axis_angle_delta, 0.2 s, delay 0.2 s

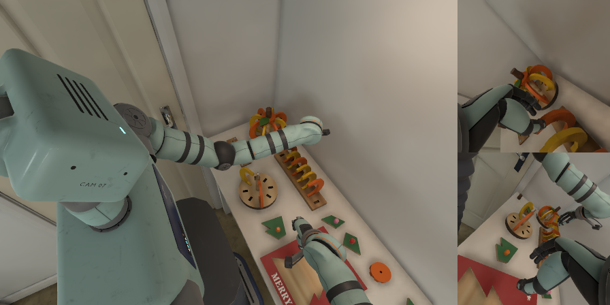R 358 -67 152, 0 0 -100, 34 94 0, 42, tips 13 12 105, 18 66 105, 3 67 105. L 536 260 147, 0 0 -100, 0 -100 0, 16, tips 12 -25 105, 20 -54 105, 5 -54 105. Base. Camera 132 -233 936, 17 57 -80, 91 -41 -10

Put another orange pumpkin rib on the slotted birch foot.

right position: 0.0 0.0 0.0; gripper: 4.2; thumb: 0.0 0.0 0.0; middle: 0.0 0.0 0.0
left position: -0.1 0.0 -1.9; rotation: 0.05 0.12 -0.99 0.5; gripper: 1.5; thumb: 0.0 -0.2 0.0; index: 0.0 0.1 0.0; middle: 0.0 0.1 0.0
base: 0.0 0.0 0.0
